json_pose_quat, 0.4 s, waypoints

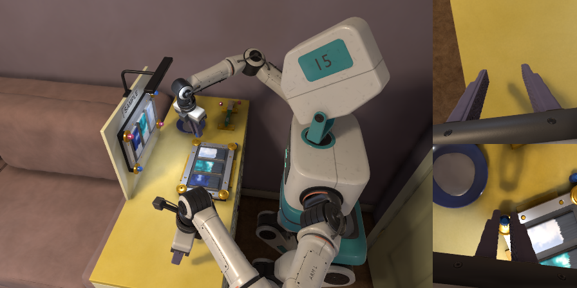R 506 -185 71, -11 -22 -97, -88 47 -1, 16. L 429 335 82, 24 1 -97, 4 -100 0, 56. Base. Camera 241 694 884, 15 -71 -69, -98 -20 0
{"right": {"position": [0.506, -0.185, 0.071], "rotation": [0.106, 0.510, -0.851, 0.066], "gripper": 0.016}, "left": {"position": [0.429, 0.335, 0.082], "rotation": [0.003, -0.993, -0.018, -0.120], "gripper": 0.056}, "base": [0.000, 0.000, 0.000]}

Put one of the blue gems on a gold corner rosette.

{"right": {"position": [0.509, -0.170, 0.066], "rotation": [0.102, 0.510, -0.852, 0.064], "gripper": 0.000}, "left": {"position": [0.429, 0.334, 0.083]}}
